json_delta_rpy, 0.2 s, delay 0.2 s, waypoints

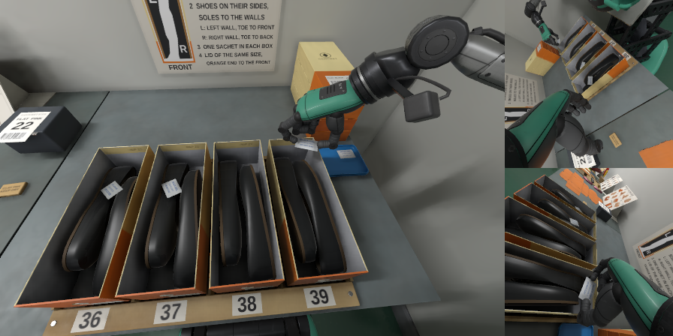R 437 -143 123, 1 -2 -100, 32 95 -1, 24, tips 17 20 107, 17 73 108, 6 44 65, -10 42 58, -22 41 52. L 364 467 260, 12 28 -95, -8 96 27, 63, tips 15 -7 124, 21 -86 126, 4 -86 125, -13 -86 122, -28 -89 109. Base. Head -5 41. Camera 175 -7 406, 60 -6 -80, -8 -100 2

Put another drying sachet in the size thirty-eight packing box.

{"right": {"position": {"x": -38.1, "y": 116.6, "z": -4.7}, "rotation": {"roll": 0.6, "pitch": 0.3, "yaw": -20.8}, "grip": 0.09, "thumb": {"thumb_x": 0.4, "thumb_y": 4.2, "thumb_z": -0.7}, "index": {"index_x": 0.5, "index_y": -4.3, "index_z": -1.2}, "middle": {"middle_x": 0.0, "middle_y": 0.0, "middle_z": -0.1}, "ring": {"ring_x": 0.8, "ring_y": -0.5, "ring_z": 0.2}, "little": {"little_x": 0.4, "little_y": 0.0, "little_z": -0.2}}, "left": {"position": {"x": 0.5, "y": -0.3, "z": -0.3}, "thumb": {"thumb_x": 0.5, "thumb_y": -0.6, "thumb_z": -0.2}, "index": {"index_x": 0.0, "index_y": -0.1, "index_z": 0.0}, "middle": {"middle_x": 0.0, "middle_y": -0.1, "middle_z": 0.0}, "ring": {"ring_x": 0.0, "ring_y": -0.1, "ring_z": 0.0}, "little": {"little_x": -0.4, "little_y": -0.4, "little_z": 0.1}}, "base": {"forward": -0.1, "left": 0.0, "turn_left": 0.0}, "head": {"pan": 0.2, "tilt": -0.2}}
